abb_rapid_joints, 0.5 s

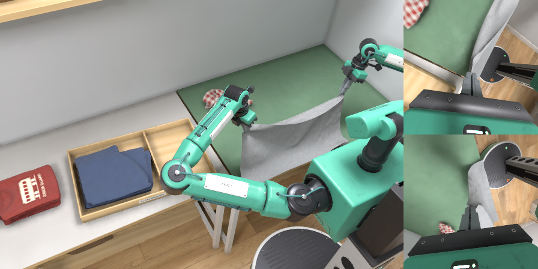R joints 123 70 -107 114 -59 87 -31, 474 -313 1048, -6 32 -95, -96 23 13, 2. L joints 105 58 -85 120 116 -85 -6, 466 196 1046, -4 -31 -95, -94 -32 14, 2. Torso joints 548. Base. Camera -319 820 2166, 57 -30 -76, -45 -89 3
T_ROB_R: MoveAbsJ [123.3,69.7,-107.3,114.2,-58.5,87.3,-30.8], vmax, fine, tool0;
T_ROB_R: g_MoveTo 1.6;
T_ROB_L: MoveAbsJ [105.0,57.8,-85.3,119.6,115.5,-85.3,-6.1], vmax, fine, tool0;
T_ROB_L: g_MoveTo 1.8;
Set_torso [548.0];
Set_base [0.0,0.0,0.0];

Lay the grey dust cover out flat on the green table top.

T_ROB_R: MoveAbsJ [115.6,63.7,-109.7,105.2,-61.0,81.8,-30.4], vmax, fine, tool0;
T_ROB_R: g_MoveTo 2.1;
T_ROB_L: MoveAbsJ [98.6,53.8,-88.0,110.4,110.9,-82.5,-8.1], vmax, fine, tool0;
T_ROB_L: g_MoveTo 0.6;
Set_torso [548.8];
Set_base [0.0,-0.2,0.0];
